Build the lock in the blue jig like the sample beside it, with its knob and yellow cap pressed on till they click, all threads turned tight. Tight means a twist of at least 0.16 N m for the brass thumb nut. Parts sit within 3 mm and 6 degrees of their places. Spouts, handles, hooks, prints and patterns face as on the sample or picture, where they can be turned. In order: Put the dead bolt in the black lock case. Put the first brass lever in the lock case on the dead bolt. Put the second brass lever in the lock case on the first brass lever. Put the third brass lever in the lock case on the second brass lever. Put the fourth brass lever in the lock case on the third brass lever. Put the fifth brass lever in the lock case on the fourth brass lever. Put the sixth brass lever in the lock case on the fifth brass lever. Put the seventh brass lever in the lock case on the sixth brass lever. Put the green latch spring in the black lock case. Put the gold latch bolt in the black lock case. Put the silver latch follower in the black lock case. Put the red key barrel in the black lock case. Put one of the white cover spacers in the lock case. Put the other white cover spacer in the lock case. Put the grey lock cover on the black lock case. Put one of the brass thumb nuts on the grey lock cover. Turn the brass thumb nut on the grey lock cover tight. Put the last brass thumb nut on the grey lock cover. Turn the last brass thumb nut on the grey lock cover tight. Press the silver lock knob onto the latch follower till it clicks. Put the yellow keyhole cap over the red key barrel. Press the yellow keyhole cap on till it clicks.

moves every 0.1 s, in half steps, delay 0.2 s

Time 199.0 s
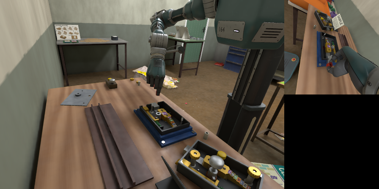C527 R519571397499600500495500400005t515532624i516558626m507545563r490542556l478542551e523504503

R519498467500484500500
R520500465500484500500
R528504451500478500500
R533510438500472500500
R529520441500474500500
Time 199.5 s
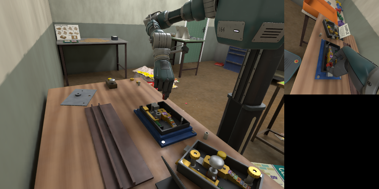C527 R524570387499600500513500401005t515532624i516558626m507545563r490543556l478542551e514507491

R520530459500482500500
R512530479
R507522494e498506493
hold
hold
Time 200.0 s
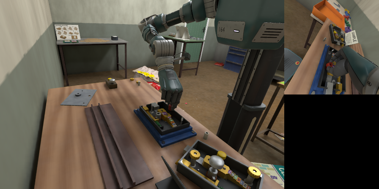C527 R529576376499600500529500404005t515532624i516558626m507545563r490543556l478542551e507513478

R503500497
hold
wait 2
R503502499500498500500
R503504497500496500500
R500508494
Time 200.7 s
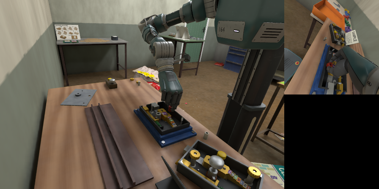C527 R529577376499600500529500404005t515532624i516558626m507545563r490543556l478542551e507513478

R499508491
R500510494
R503506499
hold
hold
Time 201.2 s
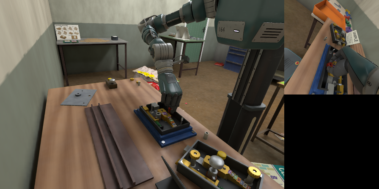C527 R529579375499600500530500405005t515532624i516558626m507545563r490543556l478542551e506513476

R503500499
hold
hold
R503508499500498500500
R503514499
